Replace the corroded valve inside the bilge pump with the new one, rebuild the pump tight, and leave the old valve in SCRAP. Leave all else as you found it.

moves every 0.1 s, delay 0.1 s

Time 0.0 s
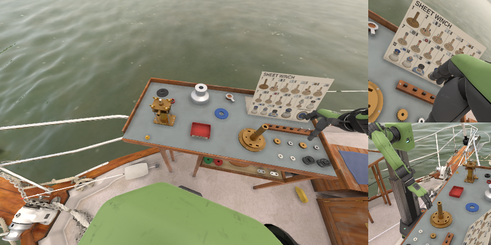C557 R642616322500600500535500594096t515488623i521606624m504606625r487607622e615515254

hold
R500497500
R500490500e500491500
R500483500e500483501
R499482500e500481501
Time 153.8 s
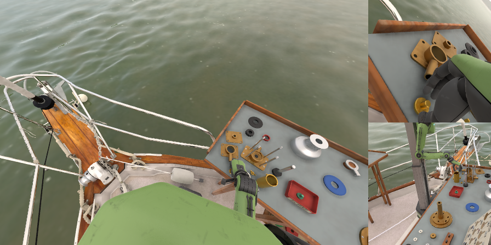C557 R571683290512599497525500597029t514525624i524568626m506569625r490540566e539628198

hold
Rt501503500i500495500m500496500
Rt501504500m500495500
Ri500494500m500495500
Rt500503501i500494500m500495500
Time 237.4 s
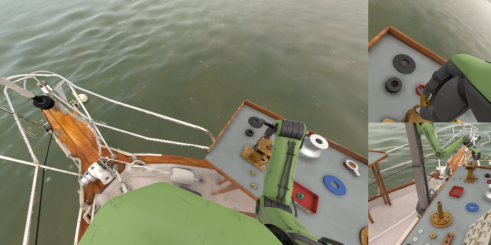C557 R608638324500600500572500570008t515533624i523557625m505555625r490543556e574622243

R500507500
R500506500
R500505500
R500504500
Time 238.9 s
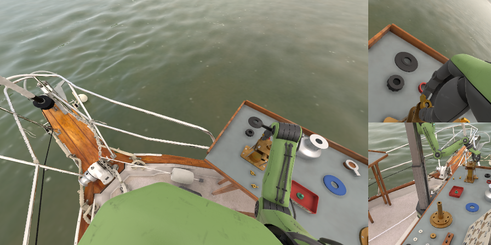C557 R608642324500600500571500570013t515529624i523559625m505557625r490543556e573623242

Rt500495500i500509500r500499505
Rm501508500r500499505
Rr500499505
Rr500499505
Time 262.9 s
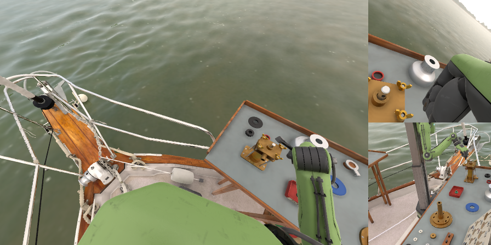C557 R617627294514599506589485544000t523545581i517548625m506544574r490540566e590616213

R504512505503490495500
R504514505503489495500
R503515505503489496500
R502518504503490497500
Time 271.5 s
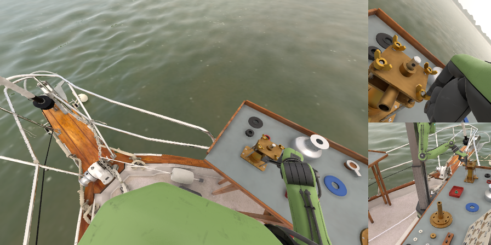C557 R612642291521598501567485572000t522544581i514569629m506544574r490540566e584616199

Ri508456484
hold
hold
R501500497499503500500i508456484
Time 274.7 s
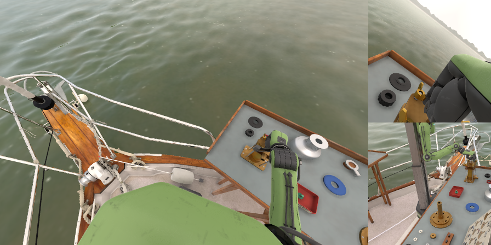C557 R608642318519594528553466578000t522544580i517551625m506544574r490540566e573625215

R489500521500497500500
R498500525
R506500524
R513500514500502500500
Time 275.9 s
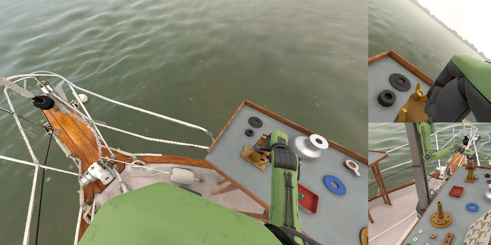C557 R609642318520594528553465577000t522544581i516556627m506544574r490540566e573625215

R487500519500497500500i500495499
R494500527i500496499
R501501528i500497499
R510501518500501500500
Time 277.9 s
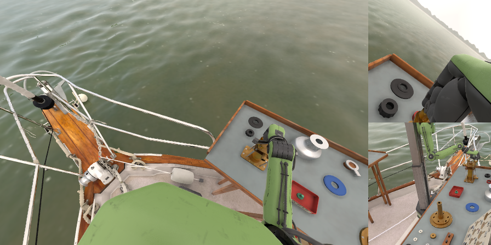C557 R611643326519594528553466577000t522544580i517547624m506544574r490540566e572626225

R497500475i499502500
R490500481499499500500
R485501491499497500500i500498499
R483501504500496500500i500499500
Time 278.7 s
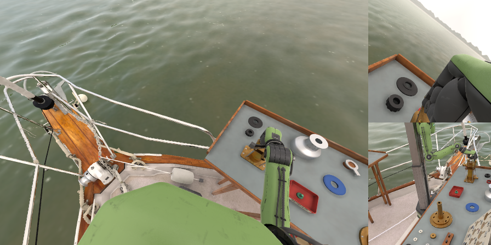C557 R605643323518594529550466580000t522544580i517547624m506544574r490540566e569627221

R516500508497508506500i499503501
R517500498496510507500i499504501
R515500491497510507500i499504501
R512498489497511507500
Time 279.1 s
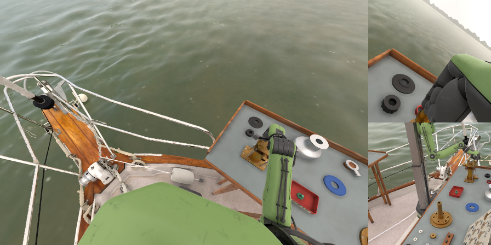C557 R610643326513596523561474575000t521543580i518545623m506544574r490540566e572626228

R509497489497511507500i499505502
R505497491497511507500i499505502
R501499493497509507500i499505502
R499500496498506504500i500501500
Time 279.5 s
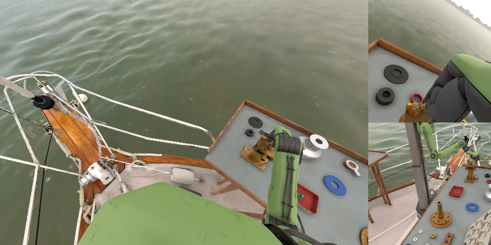C557 R613642323506598518574484565000t522544581i517550625m506544574r490540566e575624230

R499500499
R500500500500500500500i500497499
Ri500497499
R498499499i500497499
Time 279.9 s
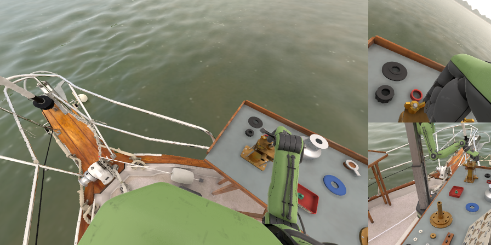C557 R613642322504598517577486563000t522544580i517550625m506544574r490540566e575624231

R494499495
R490500492500499500500
R488499491500498500500
R488500490
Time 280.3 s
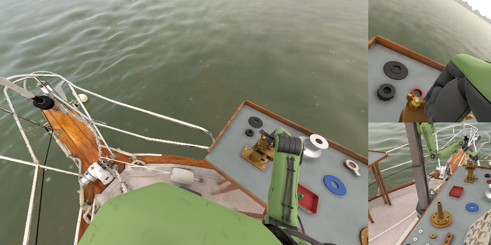C557 R611642320504598517576486563000t522544580i516552626m506544574r490540566e575624229

R488500491500498500500i501492498
R487500491i501491498
R487500492500498500500i502488497
R488500493i503482496
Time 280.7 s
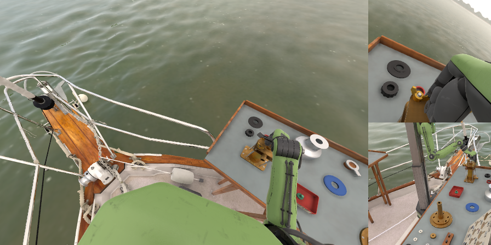C557 R607642318504598517575486565000t522544580i515564628m506544574r490540566e573625225

R490501494499499500500i503479495
R490501495499499500500i504475494
R490500495i505472492
R490500494i505470491
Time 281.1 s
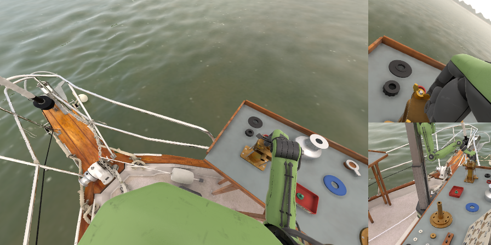C557 R606642317504598517574486566000t522544580i514567628m506544574r490540566e572625224

Ri505468490
R490500495i505465489
Ri505463488
R489500496i503462487
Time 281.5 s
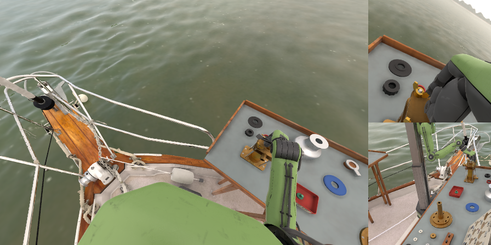C557 R606642316503598518574486565000t522544580i516567629m506544574r490540566e571625224

R488500496499499500500i506461486
Ri507460485
Ri508459484
R489500494
R490500495
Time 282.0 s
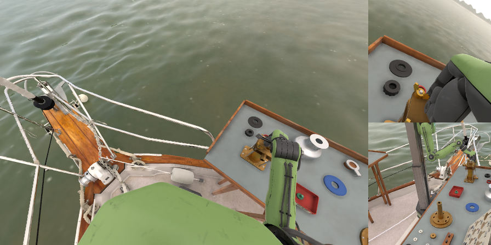C557 R605642317503598517574486566000t522544580i514566628m506544574r490540566e571625224

R498499499500501500500
R506499504500503500500
R511497507499504500500
R512493507499504500500
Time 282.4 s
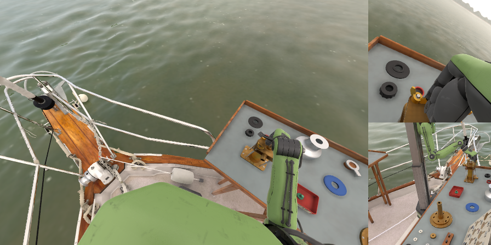C557 R610642319504598517576486563000t522544580i517551626m506544574r490540566e574625226

R507484504500503500500i506473485
R500478500501502499500i505481489
R495481496501499497500i500498499
R493490494501495496500i498510505
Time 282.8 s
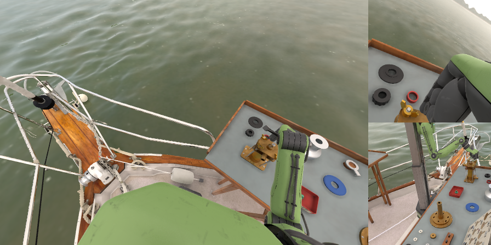C557 R613636321505598517578485560000t521542581i520534619m506544574r490540566e578623231

R491497491501492494500i498512505
R488499488502490493500i498510504
R484500485503489492500i499505502
R483500484504488491500
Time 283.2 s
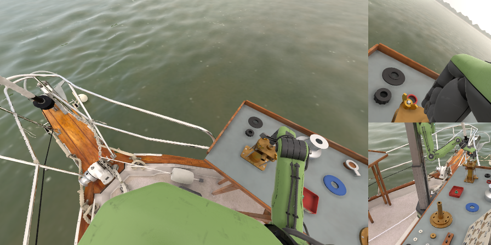C557 R609634316512597520569477569000t521543581i518545623m506544574r490540566e577624224

R486501486504489492500i500502501
R489503489503492494500i500501500
R492508493502494497500
R495514496501495498500
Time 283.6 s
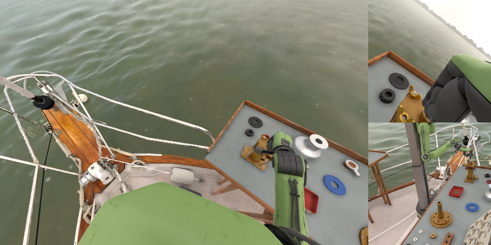C557 R604635311519594527555467576000t522544581i518547624m506544574r490540566e576624211

R497518499500496499500i499500500
R498518500500497500500i500501500
R499512500
hold
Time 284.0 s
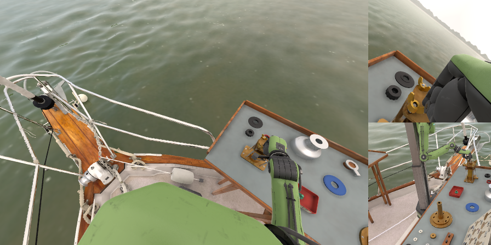C557 R603642310519594529551466579000t522544581i517547624m506544574r490540566e573624206

hold
hold
R493500490500498500500i500500501
R486500482500497500500
R483500485500496500500
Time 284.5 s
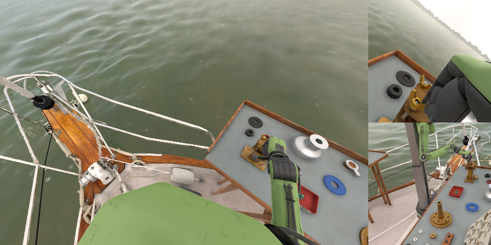C557 R602642309518594529550466580000t522544581i517549624m506544574r490540566e573623204

R483500496500497500500i500499500
R484500510500497500500i500497499
R488500521500498500500i500496499
R495500525i501496499
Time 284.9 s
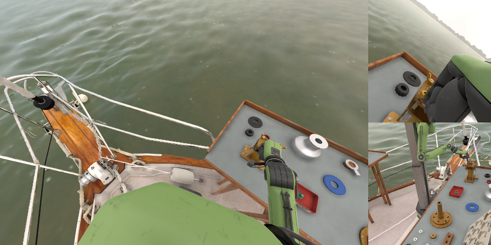C557 R595642307517594530546466582000t522544581i517550625m506544574r490540566e568624202

R503500524500500500500
R512500515500502500500
R517500505500503500500i499502501
R516501491500503500500i499502501
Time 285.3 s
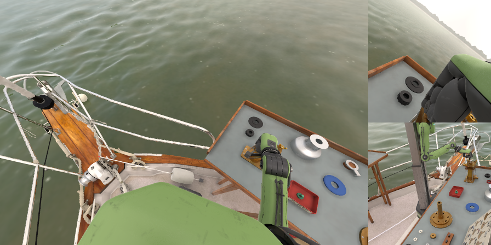C557 R597642315517594530547466582000t522544581i518544623m506544574r490540566e566627211

R511501481500503500500i499503501
R503500476500501500500i499503501
R496500476500499500500
R489501483500498500500i500497499
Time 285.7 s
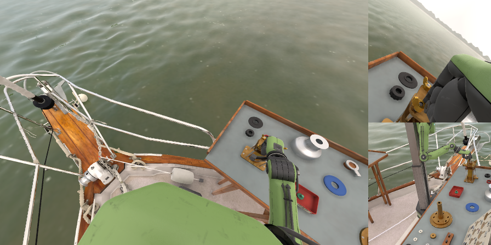C557 R601642309518594529549466580000t522544581i517552626m506544574r490540566e571624204

R483500493500497500500i500496499
R482500507500497500500i500496499
R486500518500498500500i500496499
R494500525i501496499
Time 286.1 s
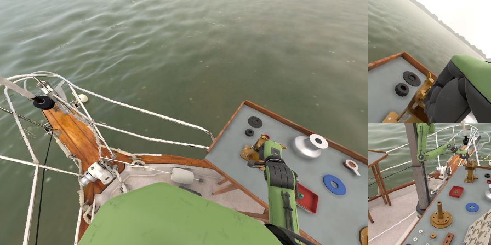C557 R595642307517594530546466582000t522544580i517550625m506544574r490540566e568624202

R502500525i500499500
R510501517500502500500
R516501506500503500500
R516500492500503500500i499504501
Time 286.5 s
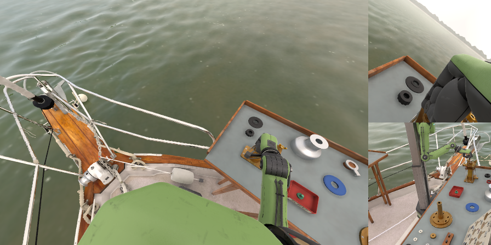C557 R596642315517594530546466582000t522544580i518543623m506544574r490540566e565627211

R512500482500503500500i499506502
R504500476500501500500i499505502
R497500475500499500500i499504501
R490501482500498500500
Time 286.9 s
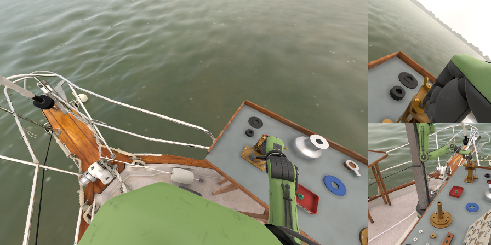C557 R601642310518594529549466580000t522544580i517552626m506544574r490540566e571624204

R485500492500497500500
R483500505500497500500i501494499
R484500517500497500500i501493498
R489500526i501495499
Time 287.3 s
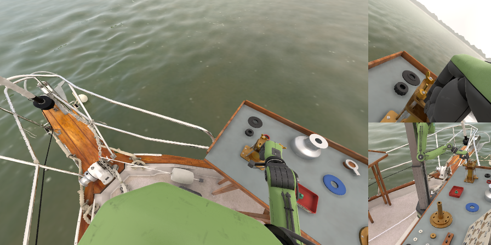C557 R596643306517594530547466582000t522544581i516552626m506544574r490540566e569624201

R497501529i500497499
R508501520500501500500i500498500
R516501507500503500500i500501500
R518500492500503500500i499504501
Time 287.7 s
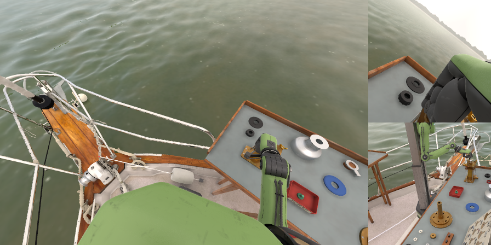C557 R596643315517594530546466582000t522544580i518543623m506544574r490540566e565627210

R513500483500503500500i500502500
R505500477i499502501
R497501475500500500500i500501500
R490500480500498500500i500501500
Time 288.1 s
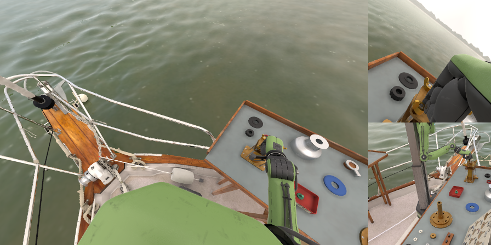C557 R601643310518594529549466580000t522544581i517548625m506544574r490540566e571624205

R484500488500497500500
R482500503500497500500
R484500515500497500500
R492500524i499503501
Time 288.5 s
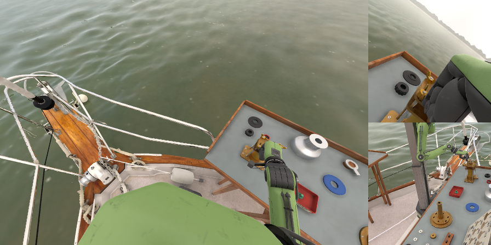C557 R596643307517594530546466582000t522544580i518546624m506544574r490540566e568624201

R500500526500500501500
R509500518498504503500i499503501
R516500508497508505500
R517500498496510507500i499504501
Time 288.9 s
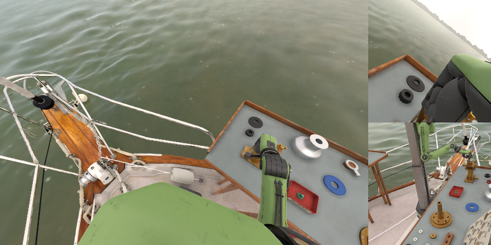C557 R596643314516595529548467582000t522544581i518545624m506544574r490540566e565628211

R515500492496511507500i499505502
R512498490496512507500
R510497490497512507500i499505502
R506497492497511507500
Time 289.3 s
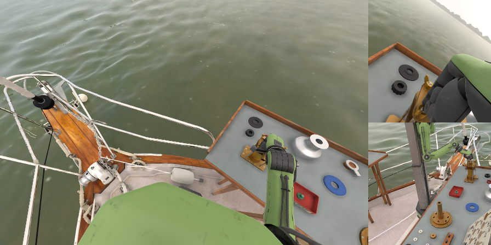C557 R601643312510597521563477574000t522544581i517549625m506544574r490540566e570626214

R502499494497509507500
R499499497498506504500i500498499
R499499499i500497499
R499500499500500500500i500496499
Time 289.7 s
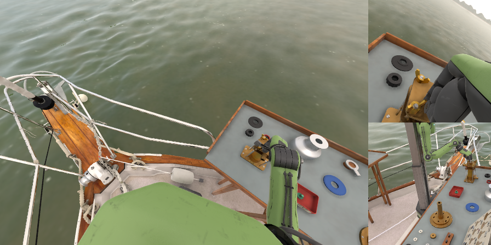C557 R602642310503598517574486566000t522544580i516553626m506544574r490540566e572626217

R498500499
R497500498i501496499
R495499495500499500500i501494498
R491499492
